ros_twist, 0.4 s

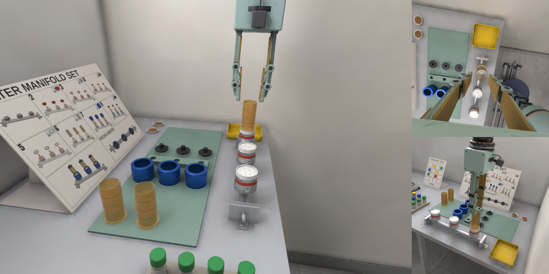R 552 -423 216, 0 0 -100, -100 -1 0, 55. Camera 581 267 389, 13 -90 -43, -99 -15 2

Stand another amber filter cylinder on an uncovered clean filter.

twist: {linear: {x: 0.105, y: 0.174, z: 0.019}, angular: {x: 0.00, y: 0.00, z: 0.00}}
gripper: {position: 0.055}
